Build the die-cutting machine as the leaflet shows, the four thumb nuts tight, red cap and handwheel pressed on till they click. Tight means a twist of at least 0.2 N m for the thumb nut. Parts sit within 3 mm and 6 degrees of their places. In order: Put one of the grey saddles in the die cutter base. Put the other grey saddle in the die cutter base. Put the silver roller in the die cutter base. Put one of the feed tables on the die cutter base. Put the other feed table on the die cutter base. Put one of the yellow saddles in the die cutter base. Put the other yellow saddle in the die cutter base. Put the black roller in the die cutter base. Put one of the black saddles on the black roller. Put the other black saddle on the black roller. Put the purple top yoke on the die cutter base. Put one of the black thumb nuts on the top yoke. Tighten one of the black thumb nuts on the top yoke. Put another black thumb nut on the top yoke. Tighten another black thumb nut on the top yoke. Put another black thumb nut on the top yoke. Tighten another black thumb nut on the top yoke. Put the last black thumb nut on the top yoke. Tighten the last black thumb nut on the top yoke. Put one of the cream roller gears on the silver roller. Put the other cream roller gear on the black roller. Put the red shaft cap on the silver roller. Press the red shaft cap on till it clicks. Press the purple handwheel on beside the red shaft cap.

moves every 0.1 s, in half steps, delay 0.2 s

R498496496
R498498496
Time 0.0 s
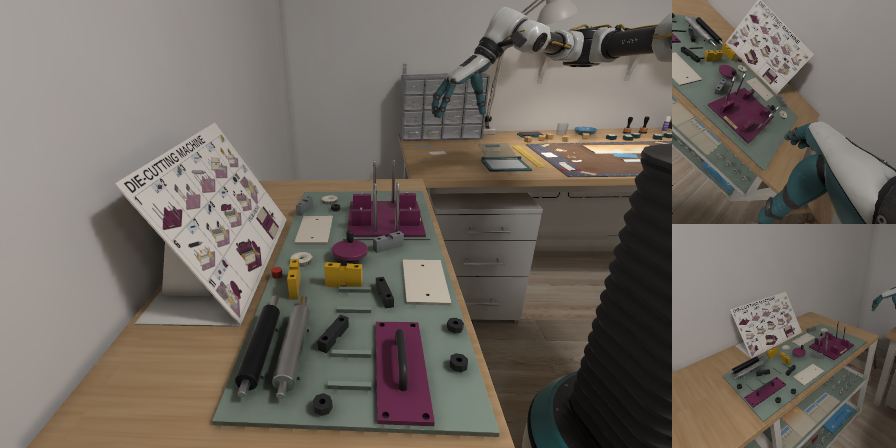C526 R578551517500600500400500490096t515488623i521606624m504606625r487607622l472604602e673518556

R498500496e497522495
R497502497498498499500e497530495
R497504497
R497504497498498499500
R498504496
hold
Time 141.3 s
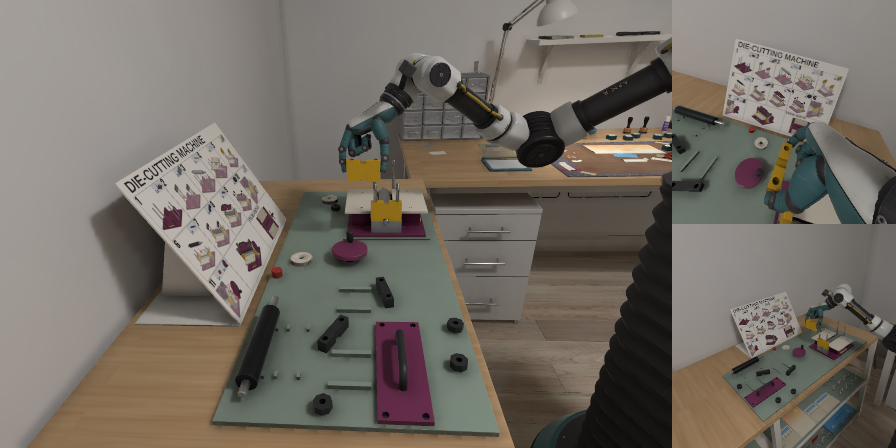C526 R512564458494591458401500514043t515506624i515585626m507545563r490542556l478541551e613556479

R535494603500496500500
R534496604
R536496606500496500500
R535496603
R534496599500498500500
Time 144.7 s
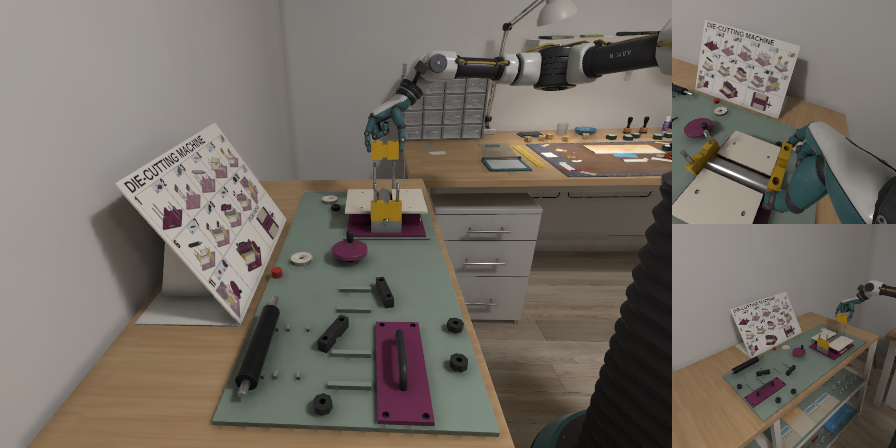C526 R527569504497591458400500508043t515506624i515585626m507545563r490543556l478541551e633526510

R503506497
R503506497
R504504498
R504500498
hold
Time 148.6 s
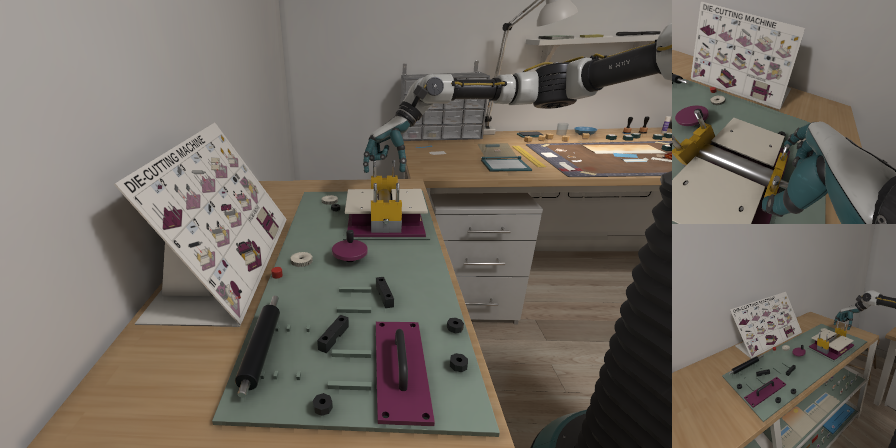C526 R527580504497591458400500509053t515500625i515594625m507544574r490541566l479539559e633534508

R504454498
R504462498
R504474498
R503486497
hold
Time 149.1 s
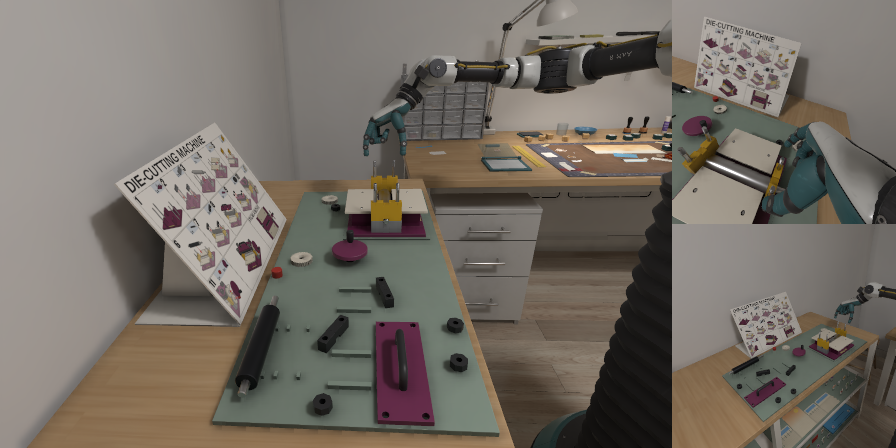C526 R527570504497591458400500509053t515500625i515594625m507544574r490540566l478539560e633527510

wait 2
Rm500500501
Rt500497500i502504500m499501512
Rt500493500i505508500m498514535
Rt500490499i506508500m499537546
Rt500491498i506507499m501557535
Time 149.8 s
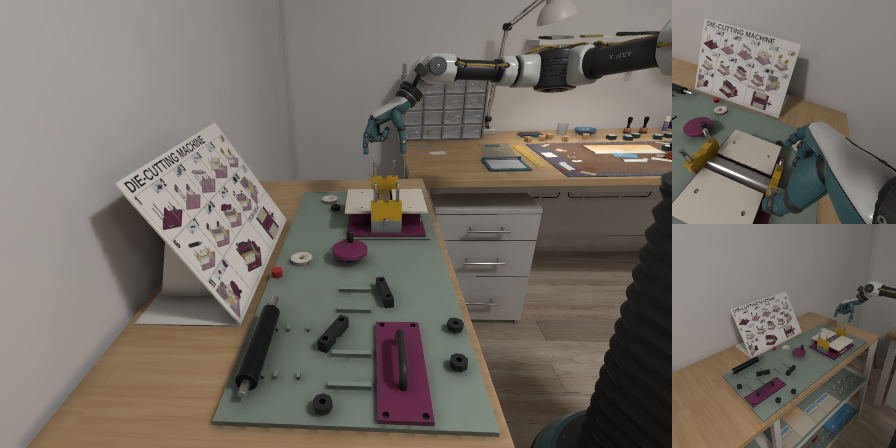C526 R527570503497591458400500508057t515498625i516596625m506544583r490540566l478539560e633527510

Ri504504499m502545515
Rm501527501
Rt500499500m500510499
hold
hold
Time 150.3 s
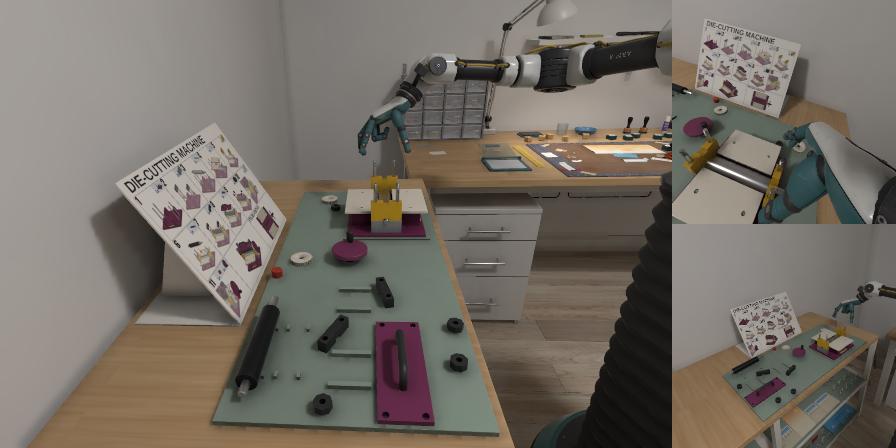C526 R527570503497591458400500508096t515488623i524605624m506604625r490540566l478539560e633527510

B502499504
B509495516
B519490533
B528485549
B534482561
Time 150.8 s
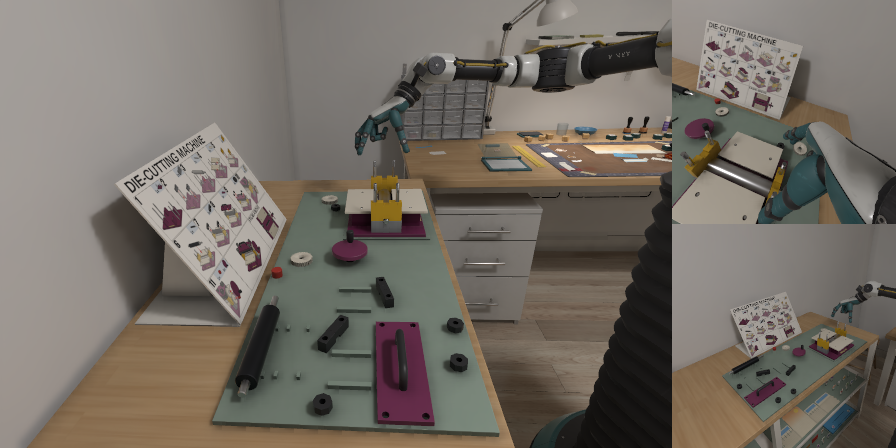C526 R523569499497591458400500505096t515488623i524606624m506606625r490540566l478539560e624527509

B537481566
R500496497500500500500 B536481564
B532483558
R510490498 B525487546
B516492530
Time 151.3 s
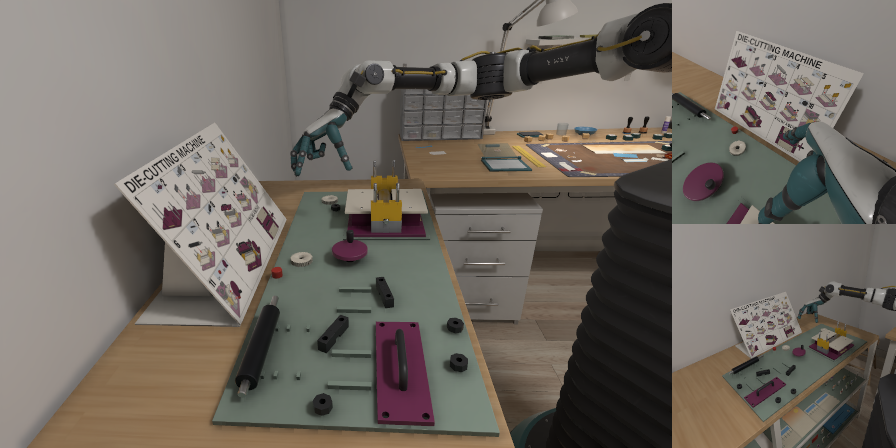C526 R481570464508590458401501483096t515488623i524606624m506606625r490540566l478539560e579527496

hold
hold
hold
hold
hold
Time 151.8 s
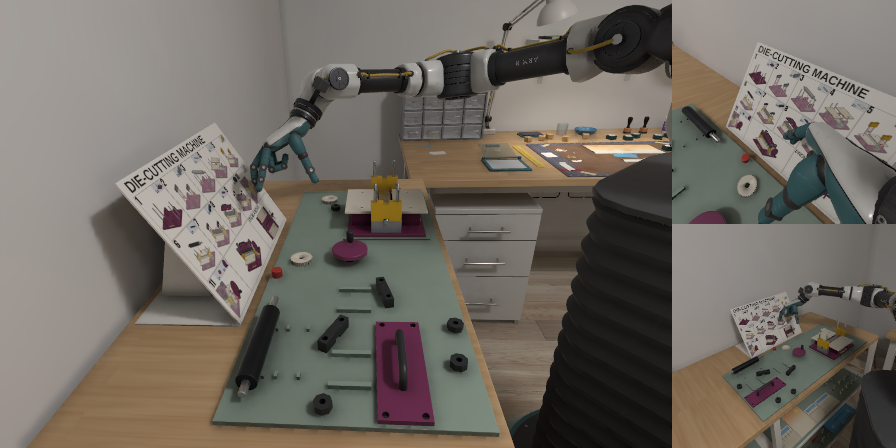C526 R471569450511591459403500476096t515488623i524606624m506606625r490540566l478539560e569526491

hold
hold
hold
hold
hold
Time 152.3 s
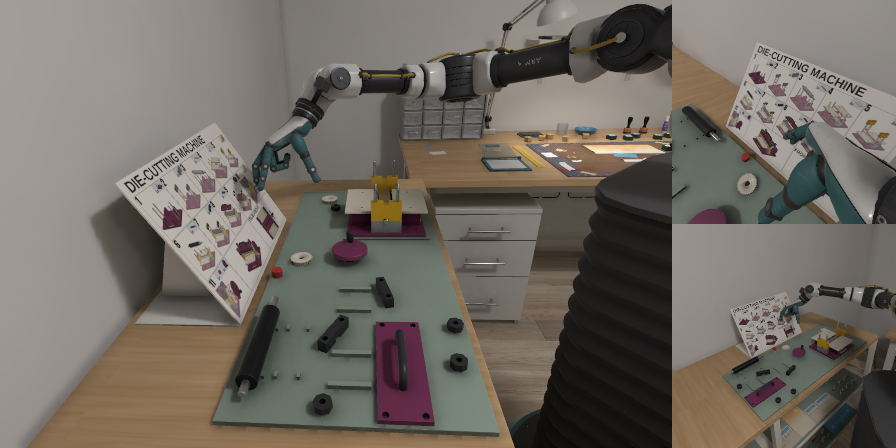C526 R471570450511590459403500476096t515488623i524606624m506606625r490540566l478539560e569527491

R505496497t500501500i500499500m500499500
R503500487502502501500t500512501i500488501m500488500
R503506471503504503500t500512501i500486501
R500514446509506505500t500514501i500488500m500488500
R500520423512510507500t500513500i500489500m500488500
